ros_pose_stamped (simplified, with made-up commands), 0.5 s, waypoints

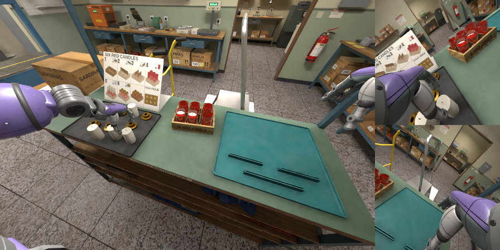R 496 -253 307, 0 0 -100, 100 0 0, 96, tips 15 -12 123, 21 106 124, 4 106 125, -13 107 122. L 413 409 111, 1 0 -100, -100 0 -1, 58, tips 15 -10 124, 24 -83 126, 6 -83 125, -10 -40 66. Base. Camera 139 26 509, 66 23 -72, 32 -95 0
right_pose: {position: {x: 0.4964, y: -0.2531, z: 0.3070}, orientation: {x: 0.708, y: 0.706, z: 0.001, w: 0.001}}
right_gripper: {position: 0.0960}
right_thumb: {thumb_x: 0.0150, thumb_y: -0.0121, thumb_z: 0.1231}
right_index: {index_x: 0.0211, index_y: 0.1057, index_z: 0.1242}
right_middle: {middle_x: 0.0040, middle_y: 0.1063, middle_z: 0.1253}
right_ring: {ring_x: -0.0125, ring_y: 0.1067, ring_z: 0.1216}
left_pose: {position: {x: 0.4133, y: 0.4094, z: 0.1111}, orientation: {x: -0.707, y: 0.707, z: -0.002, w: 0.002}}
left_gripper: {position: 0.0585}
left_thumb: {thumb_x: 0.0153, thumb_y: -0.0098, thumb_z: 0.1245}
left_index: {index_x: 0.0238, index_y: -0.0833, index_z: 0.1255}
left_middle: {middle_x: 0.0064, middle_y: -0.0833, middle_z: 0.1251}
left_ring: {ring_x: -0.0099, ring_y: -0.0402, ring_z: 0.0656}
base: {forward: 0.0000, left: 0.0000, turn_left: 0.000}

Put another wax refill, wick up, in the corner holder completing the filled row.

right_pose: {position: {x: 0.4969, y: -0.2532, z: 0.3067}, orientation: {x: 0.708, y: 0.706, z: 0.000, w: 0.001}}
right_thumb: {thumb_x: 0.0149, thumb_y: -0.0120, thumb_z: 0.1231}
left_pose: {position: {x: 0.4101, y: 0.4149, z: 0.1055}, orientation: {x: -0.708, y: 0.706, z: -0.001, w: 0.002}}
left_gripper: {position: 0.0586}
left_thumb: {thumb_x: 0.0153, thumb_y: -0.0099, thumb_z: 0.1245}
left_index: {index_x: 0.0238, index_y: -0.0837, index_z: 0.1255}
left_middle: {middle_x: 0.0063, middle_y: -0.0834, middle_z: 0.1251}
left_ring: {ring_x: -0.0099, ring_y: -0.0402, ring_z: 0.0657}
base: {forward: 0.0001, left: 0.0001, turn_left: 0.000}
